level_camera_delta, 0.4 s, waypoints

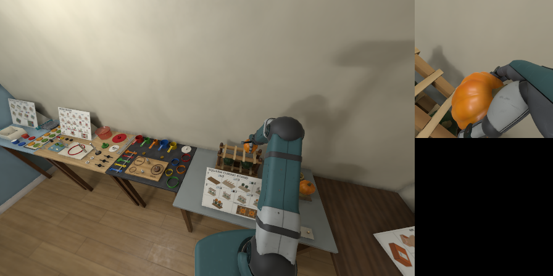R 310 722 689, 4 100 7, 21 -8 97, 93, tips 16 -3 124, 21 106 123, 4 104 124. Base. Camera 1033, 0 68 73, 100 0 0

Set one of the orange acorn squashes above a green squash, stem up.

R400515525500485503485t498519501i499482504m501497500 B500500499
